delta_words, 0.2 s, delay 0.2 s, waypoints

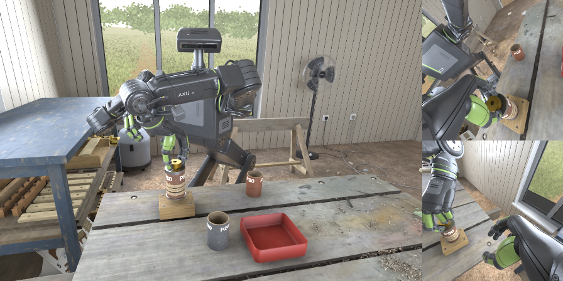R -211 251 772, 40 86 -33, -64 0 -77, 34, tips 15 22 124, 24 72 125, 6 71 125, -10 40 66, -22 39 60. L -95 285 628, 1 100 0, -52 0 -86, 29, tips 15 -25 124, 24 -69 125, 6 -70 125, -9 -40 62, -21 -40 57. Base. Camera 441, 1 33 95, 100 -2 0

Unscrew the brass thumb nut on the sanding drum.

R right 0 tipaway 0 open 1t500499500i500500500m500500500r500500500l500500500 L right 1 ccw 44 close 15t502484496i499509498m500508497r499500496l500499497 B499500500
